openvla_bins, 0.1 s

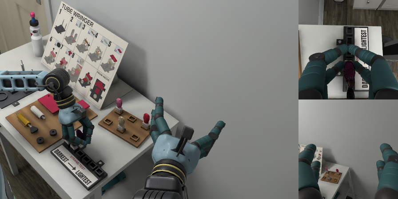R 76 43 669, 29 -59 75, 93 36 -7, 112, tips 19 -66 131, 19 66 131, -19 66 131, -19 -66 131. L -222 138 1097, 31 90 32, -68 44 -58, 0, tips 19 6 130, 19 -7 130, -19 -14 131, -19 15 131. Base. Camera 980, 8 -72 -69

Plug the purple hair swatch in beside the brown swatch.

128 128 128 128 128 128 255 128 128 128 128 128 128 128 128 128 128 128 128 127 132 131 128 128 128 0 128 128 128 128 128 128 128 128 128 128 128 128 128 128 128
